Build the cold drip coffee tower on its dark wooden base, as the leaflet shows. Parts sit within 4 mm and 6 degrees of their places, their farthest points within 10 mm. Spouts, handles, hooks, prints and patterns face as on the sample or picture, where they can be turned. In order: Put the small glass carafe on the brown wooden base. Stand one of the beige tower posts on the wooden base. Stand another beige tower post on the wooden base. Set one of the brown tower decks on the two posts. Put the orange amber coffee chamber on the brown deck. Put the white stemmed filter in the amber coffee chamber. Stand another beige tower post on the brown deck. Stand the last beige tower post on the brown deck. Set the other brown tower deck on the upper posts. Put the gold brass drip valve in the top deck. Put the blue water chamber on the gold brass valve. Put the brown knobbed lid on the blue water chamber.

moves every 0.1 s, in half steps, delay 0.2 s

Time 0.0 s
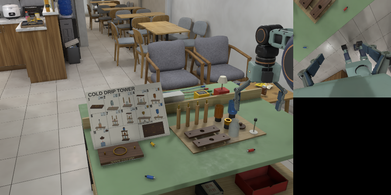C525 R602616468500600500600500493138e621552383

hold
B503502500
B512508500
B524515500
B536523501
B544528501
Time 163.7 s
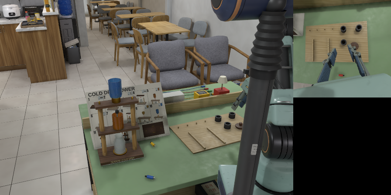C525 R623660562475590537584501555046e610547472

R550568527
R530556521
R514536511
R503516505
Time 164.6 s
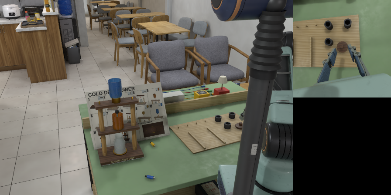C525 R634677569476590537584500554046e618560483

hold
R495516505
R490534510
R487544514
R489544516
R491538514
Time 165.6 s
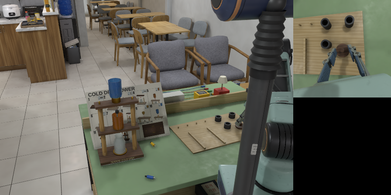C525 R631689573476590537584500554046e619568489

R500500500500500500461
hold
hold
hold
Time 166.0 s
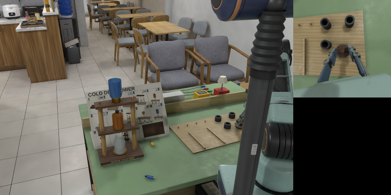C525 R630689573476590537584500554034e619568489

hold
hold
hold
hold
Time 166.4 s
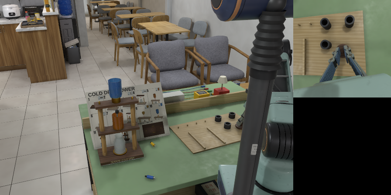C525 R630689573476590537584500554016e619568489

R500484500
R498466500
R495446497
R485434495
R467422489e461450470
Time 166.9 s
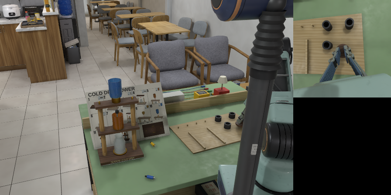C525 R630682573476590537584500554016e617564486

R448418483e453446462
R437422479e452446455
R431428476e454450454
R425430477e457452452
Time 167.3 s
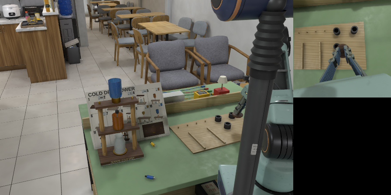C525 R620665569477590537584499554016e608552478

R424432474500498500500e457456450
R424438474
R422440474498498502500
R420440473
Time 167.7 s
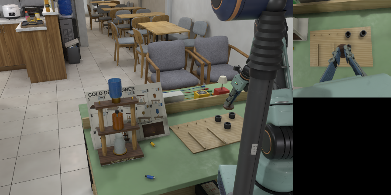C525 R603650564476590538584499554016e599542466

R417440475500498500500
R416442473500498500500
R418444473
R418446473500498500500
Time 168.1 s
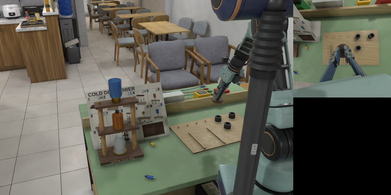C525 R585637558476590537583500555016e592535454

R416446473
R416448473
R414448472
R414448472500498500500
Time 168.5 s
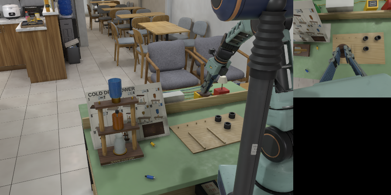C525 R567625551476590537583499556016e589531444

R414448472
R414450472498498502500
R410450471
R412452472500498500500
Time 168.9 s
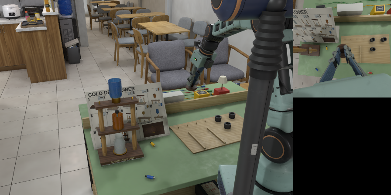C525 R548614545476590536583499556016e587530438

R412454472
R412454472
R410456471500498502500
R410458471
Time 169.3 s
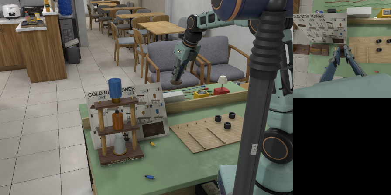C525 R529603539476590536582499557016e584530436

R410458469
R410458469502498500500
R408458471
R406462471500498500500e452516506
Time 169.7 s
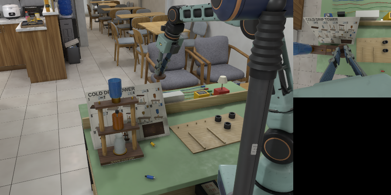C525 R509594532476590536582499558016e578531436

R408466471
R404466468500498502500
R406470469
R404476470
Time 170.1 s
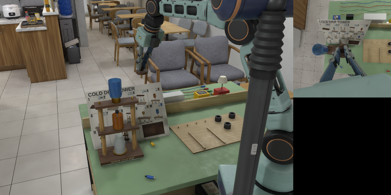C525 R489586525476590535581499559016e566536439

R406486471
R420504473500498500500
R437518479
R464528488502498502500
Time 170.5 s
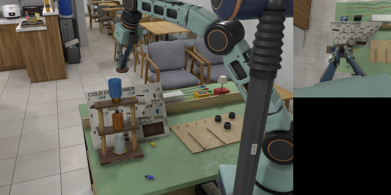C525 R469583519476590535581499559016e553544443

R486528497
R500516500
R500506500
hold
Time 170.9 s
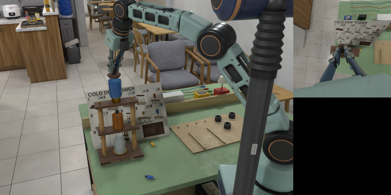C525 R464588517475590536580499560016e551545442

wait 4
R500502500
R500508500
R500510498
R500510498
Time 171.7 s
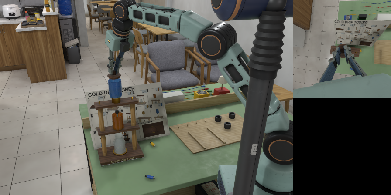C525 R464589517475590535580499560016e551545442

R500510498
R500512500
R500512500
R500512500
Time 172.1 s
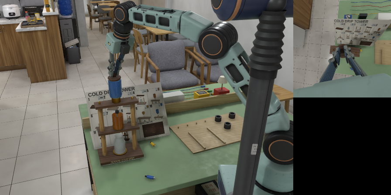C525 R464591517475590535580499560016e551544441

R500510500
R500510500
R500514500
R500516500
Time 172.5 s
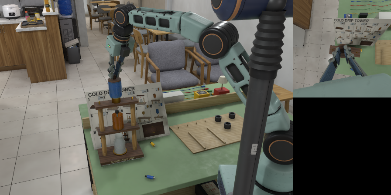C525 R464593517474590536580499560016e552544441

R500500500
hold
hold
hold
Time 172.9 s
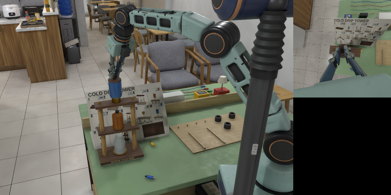C525 R464593517474590536580499560016e552544441

hold
hold
R500500500500500500526
hold
hold
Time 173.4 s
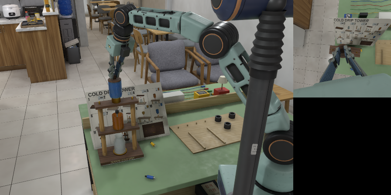C525 R464593517475590535580499560017e552544441

hold
hold
hold
hold
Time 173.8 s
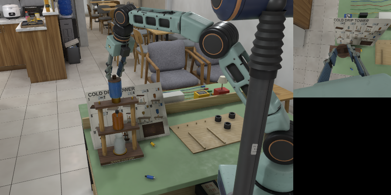C525 R464593517475590535580499560042e552544441

hold
R503490496
R508476491
R514458480
R520448473
R526448462
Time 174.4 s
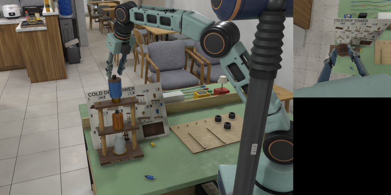C525 R466588515474590535580499560042e553543440

R532456453
R537464448
R536472452
R526480462
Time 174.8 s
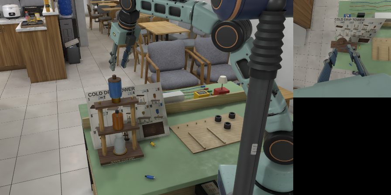C525 R473578505474590536580499560042e562536433

R515488477
R506496489
hold
hold
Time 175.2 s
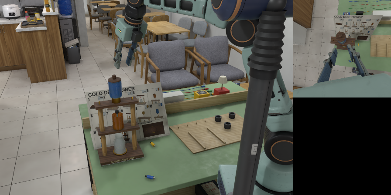C525 R477575499474590536580499560042e567533429

hold
hold
hold
hold
